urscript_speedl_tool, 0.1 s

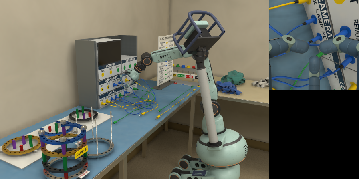R -77 463 1699, -62 77 16, -16 -32 93, 20, tips 0 -18 133, 15 9 132, -15 9 133. Base. Camera 606, 0 28 96, 100 0 0

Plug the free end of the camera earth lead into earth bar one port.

speedl(in_tool([0.107, -0.276, 0.042, 0.72, 0.07, -1.01]), a=5)
rq_move(219)
set_thumb([0.000, 0.000, 0.000])
set_index([0.000, 0.000, 0.000])
set_middle([0.000, 0.000, 0.000])
set_base([0.000, 0.000, 0.00])
